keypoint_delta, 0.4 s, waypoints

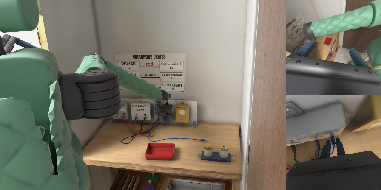R 86 832 1691, 12 90 43, 97 -1 -26, 19. L -461 250 1139, 85 50 16, 0 32 -95, 110. Base. Camera 893, -3 36 93, 100 7 0

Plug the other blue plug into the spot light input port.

R498493494487501504512501497 L500500500500500499500500499 B500500500
